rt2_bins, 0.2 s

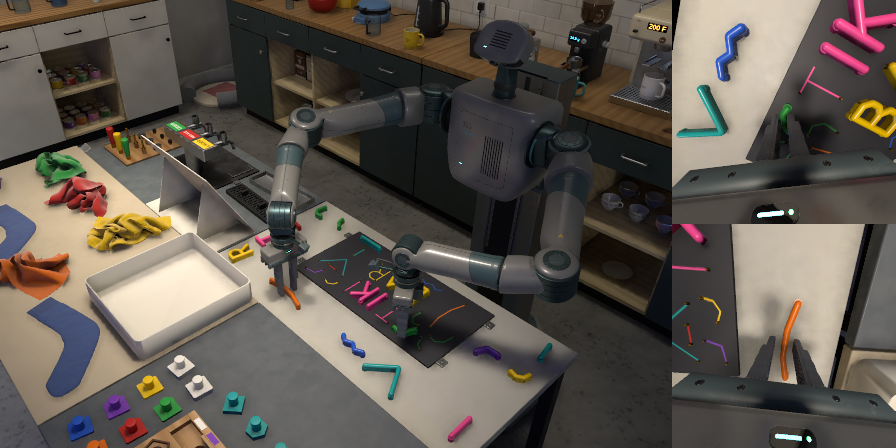R 722 -198 19, 0 0 -100, 100 -7 0, 33. L 601 149 25, 2 1 -100, -82 -58 -3, 13. Base. Camera 1480 905 1171, -54 -62 -57, -75 66 -1

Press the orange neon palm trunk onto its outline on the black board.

0 128 128 128 128 128 128 255 128 128 124 130 126 128 255 128 128 128
